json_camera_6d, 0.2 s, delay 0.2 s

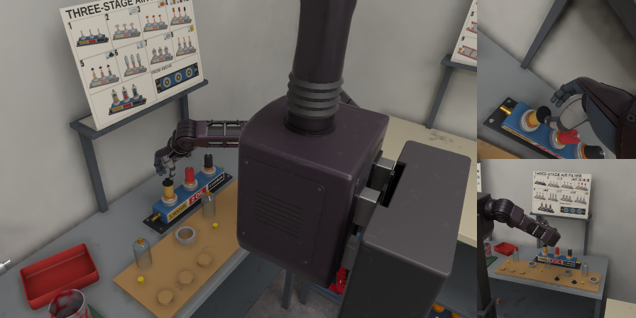R -217 46 1126, -2 82 57, -76 -38 53, 25, tips 13 20 104, 20 59 106, 6 58 105, -8 34 55, -18 33 50. Base. Camera 852, 2 -82 -58
{"arm": {"position": [-0.217, 0.046, 1.126], "rotation": [-0.654, 0.426, -0.626, -0.756, -0.385, 0.529], "gripper": 0.025, "thumb": [0.013, 0.020, 0.104], "index": [0.020, 0.059, 0.106], "middle": [0.006, 0.058, 0.105], "ring": [-0.008, 0.034, 0.055], "little": [-0.018, 0.033, 0.050]}, "base": [0.000, 0.000, 0.000]}

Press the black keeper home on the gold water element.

{"arm": {"position": [-0.231, 0.040, 1.138], "rotation": [-0.654, 0.424, -0.626, -0.756, -0.384, 0.530], "gripper": 0.025, "thumb": [0.013, 0.020, 0.104], "index": [0.020, 0.059, 0.106], "middle": [0.005, 0.059, 0.105], "ring": [-0.008, 0.034, 0.055], "little": [-0.018, 0.033, 0.050]}, "base": [0.000, 0.000, 0.000]}
